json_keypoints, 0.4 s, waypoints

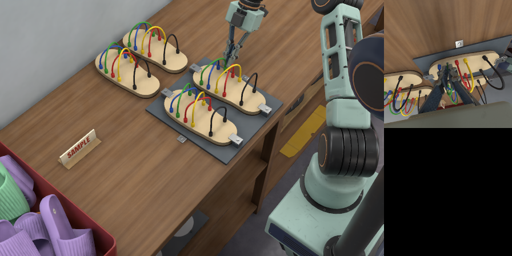R 528 -263 75, -2 45 -89, -100 -3 0, 4. Base. Camera -82 661 1191, 38 -46 -80, -77 -64 0
{"arm": {"points": [529.5, -316.8, 181.5, 539.6, -262.1, 74.5, 515.7, -262.9, 74.5]}, "base": [0.0, 0.0, 0.000]}

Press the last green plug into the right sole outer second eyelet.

{"arm": {"points": [529.3, -316.6, 181.4, 547.5, -261.8, 74.3, 507.3, -263.1, 74.4]}, "base": [0.0, -0.1, 0.000]}
